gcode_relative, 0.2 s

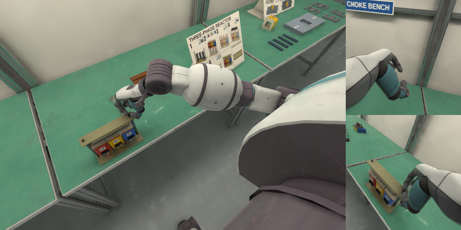R 536 -117 929, -7 18 -98, 91 41 1, 0, tips 22 44 133, 28 72 137, 9 56 78. L 758 482 1144, 52 -52 -67, -84 -44 -32, 18, tips 24 -31 134, 25 -86 135, 8 -54 93. Base. Camera 127 -38 1500, 45 -32 -83, -58 -82 0

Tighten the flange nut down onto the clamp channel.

T1 G91 G1 X-0.2 Y0.0 Z-0.4 A0.1 B-0.1 C-0.2 S0.4
T2 G91 G1 X0.0 Y0.0 Z0.0 A0.0 B0.0 C0.0 S18.5
